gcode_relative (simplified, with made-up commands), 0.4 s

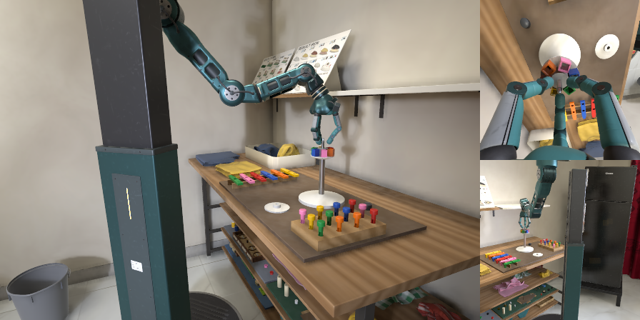R 285 -497 247, 0 0 -100, -7 100 0, 26, tips 0 -21 153, 19 11 152, -19 11 152. Base. Camera -741 -651 401, 88 42 -21, 43 -90 -3

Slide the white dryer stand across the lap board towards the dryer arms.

G91 G1 X0.4 Y0.2 Z-2.2 A0.0 B0.0 C0.0 S22.7
M100 (thumb) 0.0 4.0 0.0
M100 (index) -2.2 -1.3 -0.1
M100 (middle) 2.2 -1.3 -0.1
